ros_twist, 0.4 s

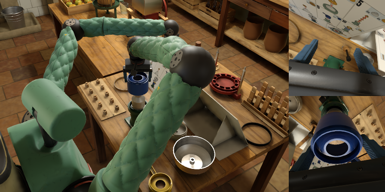R 553 255 304, 10 18 -98, -86 51 0, 103. L 809 347 252, 0 0 -100, 20 -98 0, 84. Base. Camera -11 -659 1112, 42 64 -65, 84 -55 0

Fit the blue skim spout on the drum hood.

right_twist: {linear: {x: 0.003, y: 0.002, z: -0.024}, angular: {x: 0.00, y: 0.00, z: 0.00}}
right_gripper: {position: 0.093}
left_twist: {linear: {x: -0.001, y: 0.000, z: 0.001}, angular: {x: 0.00, y: 0.00, z: 0.00}}
left_gripper: {position: 0.084}
cmd_vel: {linear: {x: 0.000, y: 0.000}, angular: {z: 0.000}}
